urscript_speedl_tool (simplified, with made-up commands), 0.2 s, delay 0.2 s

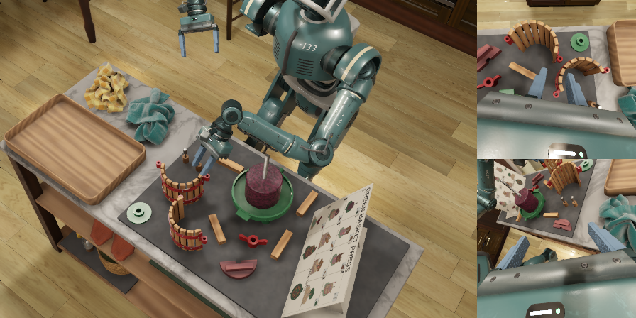R -85 1299 1438, 10 59 -80, -95 30 10, 110. L -67 1377 1000, -44 81 -39, -61 4 79, 35. Base. Camera 1594, 3 80 60, 100 -4 0

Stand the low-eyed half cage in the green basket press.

right: speedl(in_tool([0.000, 0.000, 0.000, 0.00, 0.00, 0.00]), a=5)
right: rq_move(0)
left: speedl(in_tool([0.080, 0.019, 0.124, 0.28, -0.18, -0.51]), a=5)
left: rq_move(173)
set_base([0.000, 0.000, 0.00])
